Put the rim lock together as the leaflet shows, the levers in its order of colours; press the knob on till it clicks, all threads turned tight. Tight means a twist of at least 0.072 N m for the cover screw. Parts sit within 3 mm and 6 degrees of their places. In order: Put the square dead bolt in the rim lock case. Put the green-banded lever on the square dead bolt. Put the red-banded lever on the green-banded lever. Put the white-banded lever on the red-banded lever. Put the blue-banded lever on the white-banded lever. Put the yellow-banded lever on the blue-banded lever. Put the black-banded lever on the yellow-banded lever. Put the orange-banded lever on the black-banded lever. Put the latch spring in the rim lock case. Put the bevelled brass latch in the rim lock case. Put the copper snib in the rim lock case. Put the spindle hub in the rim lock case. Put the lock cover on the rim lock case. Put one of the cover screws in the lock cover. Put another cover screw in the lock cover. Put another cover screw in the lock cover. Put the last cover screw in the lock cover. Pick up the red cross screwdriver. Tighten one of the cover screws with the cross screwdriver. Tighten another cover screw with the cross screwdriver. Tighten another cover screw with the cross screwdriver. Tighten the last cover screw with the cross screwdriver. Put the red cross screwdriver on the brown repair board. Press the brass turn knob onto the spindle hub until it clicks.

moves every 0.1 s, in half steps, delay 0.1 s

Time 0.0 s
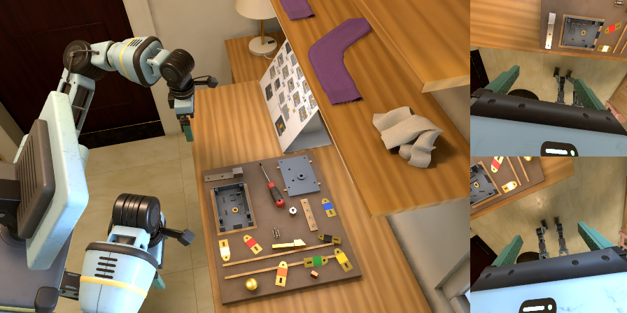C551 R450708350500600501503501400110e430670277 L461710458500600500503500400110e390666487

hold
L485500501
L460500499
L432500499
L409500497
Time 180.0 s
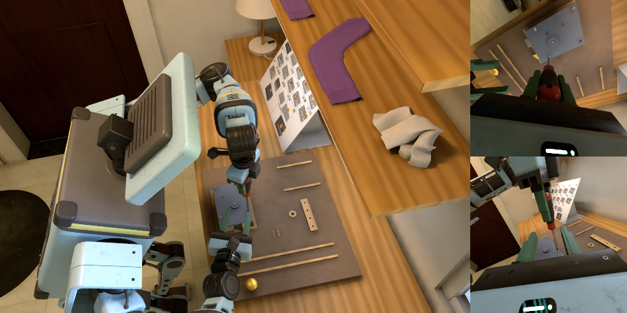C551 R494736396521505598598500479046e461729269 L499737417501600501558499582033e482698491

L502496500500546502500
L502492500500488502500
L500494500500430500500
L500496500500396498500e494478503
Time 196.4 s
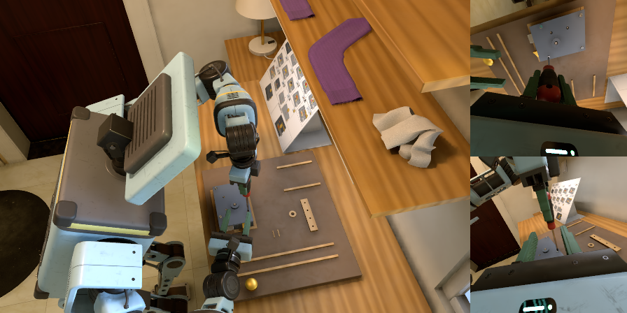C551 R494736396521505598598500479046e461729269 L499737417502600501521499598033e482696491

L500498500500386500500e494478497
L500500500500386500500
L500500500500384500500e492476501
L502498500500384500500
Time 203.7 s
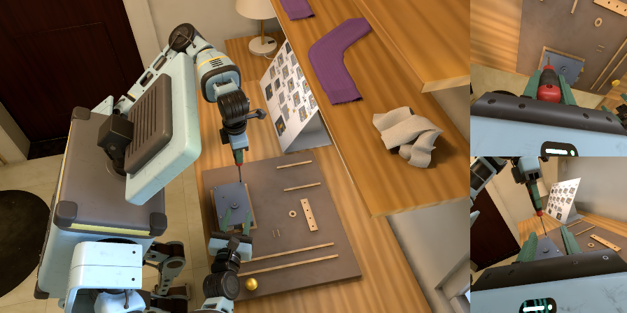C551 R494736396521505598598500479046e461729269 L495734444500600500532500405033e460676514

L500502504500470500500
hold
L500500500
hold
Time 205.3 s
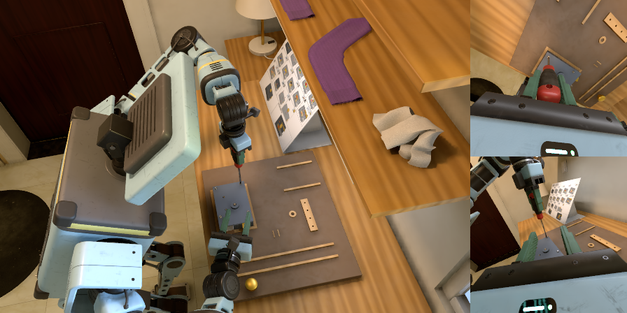C551 R494736396521505598598500479046e461729269 L494737445501600501542500409033e462680515

L500506502500606502500e507524507
L500506502500612500500
L500506502502614500500
L500506502502614502500e510522501
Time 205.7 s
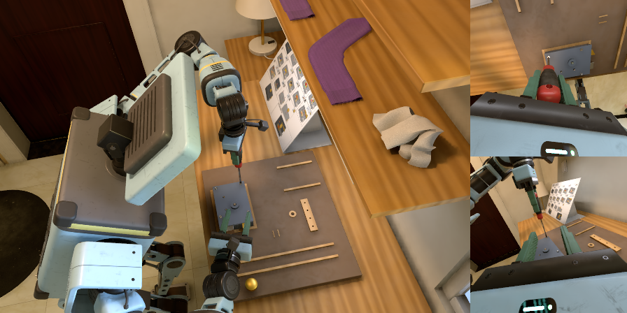C551 R494736396521505598598500479046e461729269 L494737445501600501465501406033e463685516

L502506502502614502500
L500506502502614500500
L500506502502614500500e508522501
L502506502502614500500
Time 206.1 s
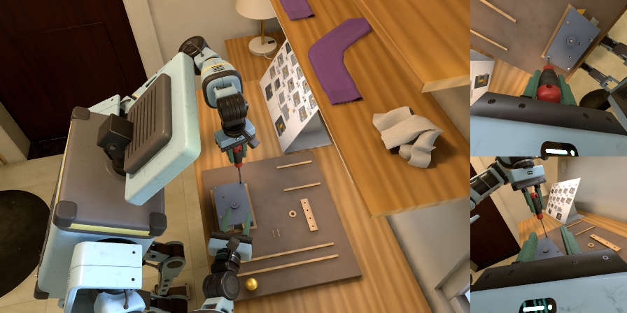C551 R494736396521505598598500479046e461729269 L494737445501600500406501465033e466690517

L502506502502614502500e508520499
L502506502502614500500
L502506502502614500500e506518501
L502506500502612500500
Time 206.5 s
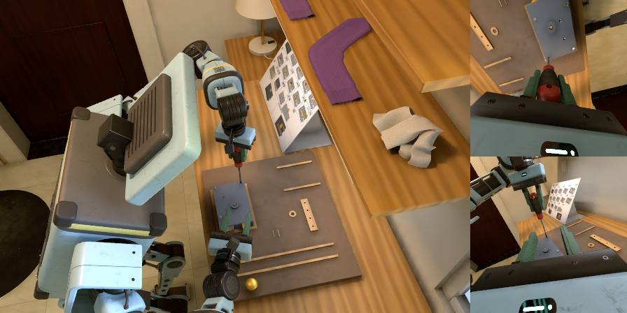C551 R494736396521505598598500479046e461729269 L494737445501600500413501549033e467694517

L502506500502612500500
L502506500502614500500e508520497
L502506500502614500500
L502506500502614500500e506518499
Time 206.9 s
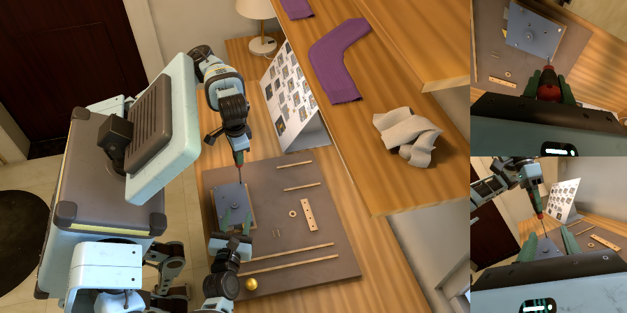C551 R494736396521505598598500479046e461729269 L494737445501600501479500598033e469698516

L502506500500614500500
L500506500500614500500e504518500
L500504500500606500500
L500498500500566500500e500498498
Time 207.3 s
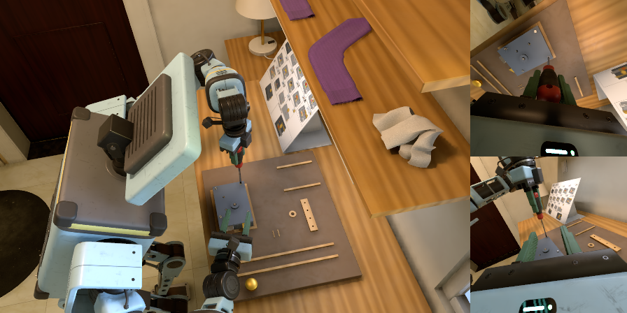C551 R494736396521505598598500479046e461729269 L494737445501600501559499581033e470702516

L500492500500516500500e494480503
L500492500500456498500e490466503
L500496500500410498500e492472501
L500498502500390500500
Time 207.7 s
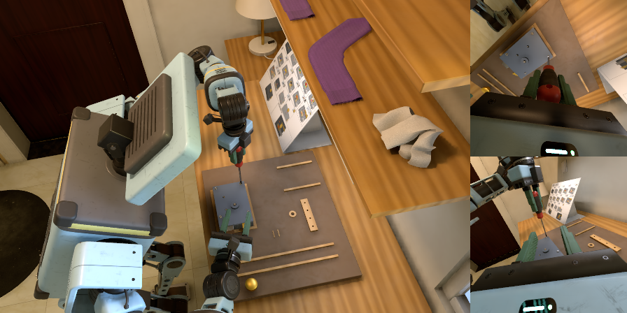C551 R494736396521505598598500479046e461729269 L494736445501600501555499584033e469699516

L502500502498386500500e492482503
L500500502500386498500
L498498502500386500500e492480501
L498498500498384500500
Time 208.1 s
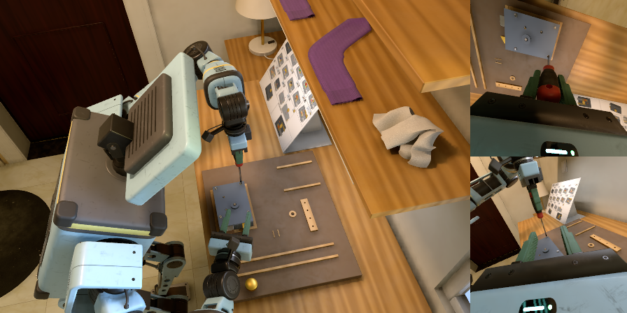C551 R494736396521505598598500479046e461729269 L494736446501600501472499596033e467695516

L500500500500384500500e490476503
L500500500500386500500
L500500500500388500500
L498500500500390500500e492480499
